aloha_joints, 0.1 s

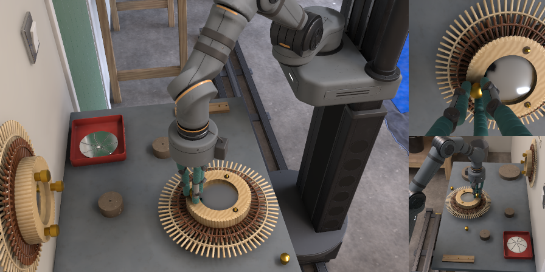R joints -46 3 40 95 -14 53 -95, 466 385 101, 0 0 -100, -83 -56 0, 20. Torso joints 779. Camera 544 1011 886, -12 -71 -69, -99 16 0
[-0.797, 0.051, 0.697, 1.650, -0.247, 0.924, -1.663, 0.16, 0.779]

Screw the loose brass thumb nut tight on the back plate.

[-0.855, 0.131, 0.698, 1.647, -0.247, 0.927, -1.180, 0.09, 0.779]
